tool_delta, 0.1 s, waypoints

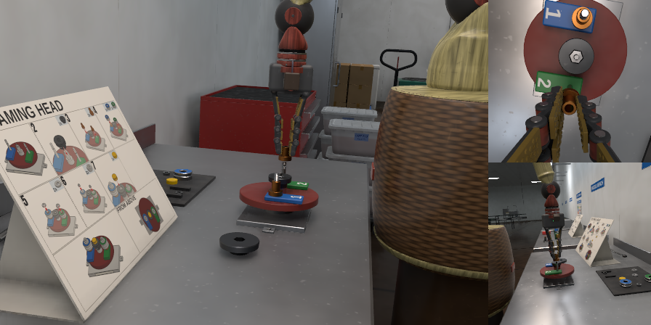R 104 229 1144, 0 100 0, -100 0 1, 15. Camera 373, 1 23 97, 100 -5 0

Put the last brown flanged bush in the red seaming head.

R500501508500500501493
